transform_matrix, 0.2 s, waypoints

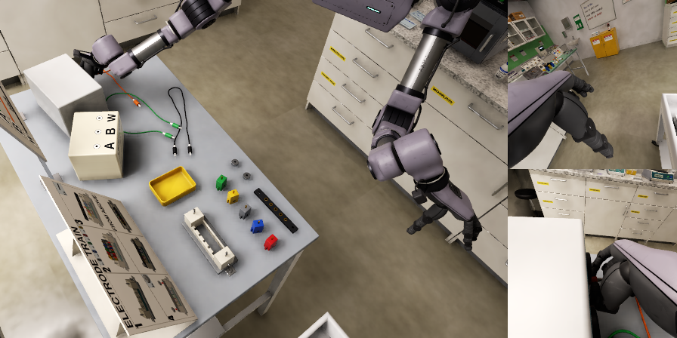R 386 -762 46, 41 -19 -89, -63 -76 -13, 0, tips 11 36 107, 22 55 109, 5 45 63, -12 43 56, -28 40 51. L 510 424 323, 21 20 -96, 22 -96 -16, 96, tips 15 12 123, 26 -105 124, 5 -106 125, -16 -106 122, -40 -102 103. Base. Camera 1057 148 1012, -56 -18 -81, -47 87 13
right matrix: 0.654 -0.635 0.412 0.386 -0.618 -0.762 -0.193 -0.762 0.436 -0.129 -0.891 0.046; gripper: 0.000; thumb: 0.011 0.036 0.107; index: 0.022 0.055 0.109; middle: 0.005 0.045 0.063; ring: -0.012 0.043 0.056; little: -0.028 0.040 0.051
left matrix: 0.954 0.218 0.207 0.510 0.177 -0.963 0.201 0.424 0.243 -0.155 -0.957 0.323; gripper: 0.096; thumb: 0.015 0.012 0.123; index: 0.026 -0.105 0.124; middle: 0.005 -0.106 0.125; ring: -0.016 -0.106 0.122; little: -0.040 -0.102 0.103
base: 0.000 0.000 0.000

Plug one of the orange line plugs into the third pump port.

right matrix: 0.690 -0.577 0.436 0.386 -0.572 -0.805 -0.161 -0.762 0.444 -0.138 -0.885 0.046; thumb: 0.017 0.043 0.104; index: 0.021 0.048 0.104; middle: 0.005 0.044 0.067; ring: -0.012 0.042 0.059; little: -0.027 0.039 0.054
left matrix: 0.953 0.218 0.209 0.513 0.177 -0.964 0.201 0.424 0.246 -0.154 -0.957 0.324
